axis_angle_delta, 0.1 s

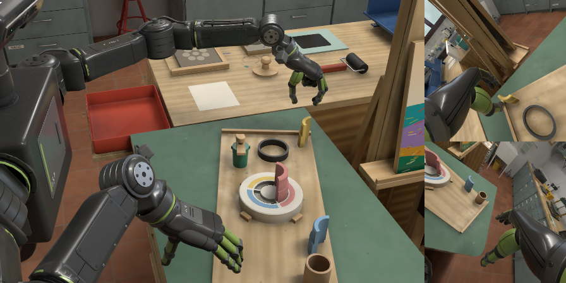R 381 -240 212, 0 0 -100, 100 0 0, 96, tips 15 -12 123, 21 106 124, 4 106 125, -13 107 122, -28 104 102. L 699 341 168, 0 0 -100, -100 9 0, 40, tips 15 -19 124, 23 -75 126, 6 -74 125, -10 -40 66, -21 -39 59. Base. Camera 362 -829 884, 6 81 -58, 100 -7 0

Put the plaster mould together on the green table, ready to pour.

right position: 0.0 0.0 0.0
left position: 0.2 0.2 -3.3; rotation: 0.01 -0.66 0.75 0.7; gripper: 4.0; thumb: 0.0 0.0 0.0; index: 0.0 -0.1 0.0; middle: -0.1 0.0 0.0; ring: 0.0 0.0 -0.1; little: 0.0 0.0 0.0
base: 0.0 0.0 0.0
